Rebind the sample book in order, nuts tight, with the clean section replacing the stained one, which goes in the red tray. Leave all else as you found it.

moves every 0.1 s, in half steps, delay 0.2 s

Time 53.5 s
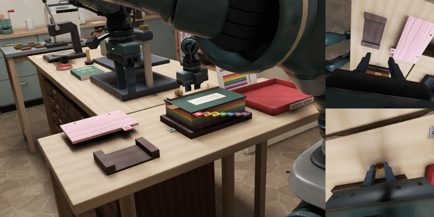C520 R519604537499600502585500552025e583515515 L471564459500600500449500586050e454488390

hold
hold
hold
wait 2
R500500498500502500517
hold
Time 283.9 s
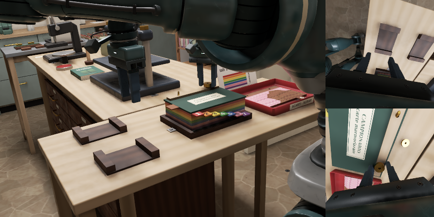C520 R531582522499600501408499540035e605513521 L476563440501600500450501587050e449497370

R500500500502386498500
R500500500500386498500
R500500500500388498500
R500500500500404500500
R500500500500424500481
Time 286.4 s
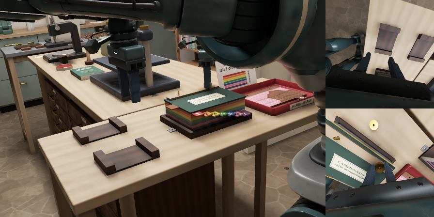C520 R531583522500600501529499596025e605513521 L476563440501600500450501587050e449496370

R500500500500618502500
R500500500500616502500
R500500500500616502500
R500500500500616502500
R500500498500616502500
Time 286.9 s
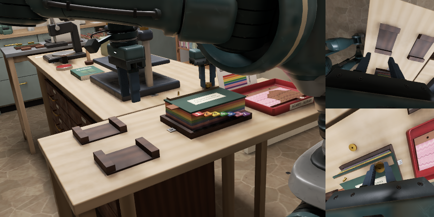C520 R531583522500600502597500524025e605513521 L476563440501600500450501587050e449498370

R500500498501616504500
R500500498501616504500e500496500
R498500500501612504500
R498500500501598504500
R498500500501576504500
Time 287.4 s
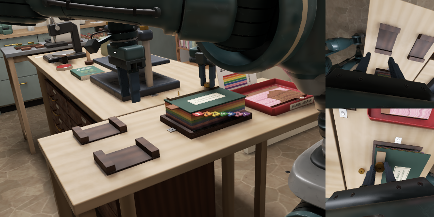C520 R531583522501600501570501429025e605514521 L476563440501600500450501587050e449497370

R498500500500544502500
hold
hold
R498500500500500502500
R498500500500500502510
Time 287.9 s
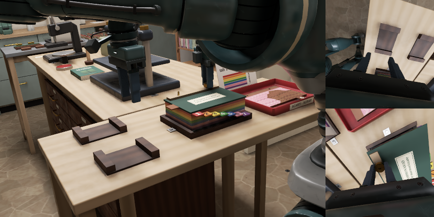C520 R531583522500600501531501405025e605514521 L476563440501600500450501587050e449497370

R500500500500496502500
R500500500500488502500
R502500500500466500500
R500500500500442500500
R500500500502416498500
R500500500502398498500
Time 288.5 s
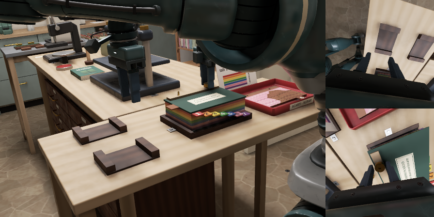C520 R531583522500600501541501409035e605514521 L476563440501600500450501587050e449497370

R500500500500386498500
R500500500500386500500
R500500500500386500500e498494500
R500500500502384498500
R500500500502384498500
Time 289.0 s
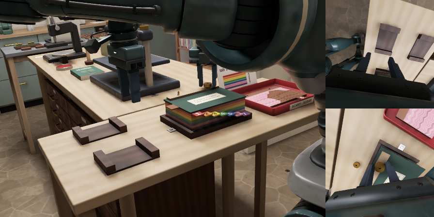C520 R531583522499600501597501475035e606514521 L476563440501600500450501587050e449497370

R500500500500386498500
R500500500500386500500
R500500500500386500500
R500500500500386498500
R500500500502386498500e498492500
